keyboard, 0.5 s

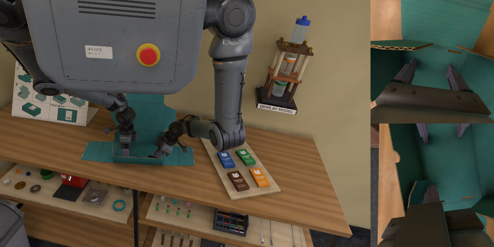R -59 810 859, -46 89 -1, -3 0 100, 0. L -202 821 903, 0 100 0, -4 0 100, 76. Base. Camera 836, 6 57 82, 99 -10 0

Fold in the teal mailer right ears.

R> d2
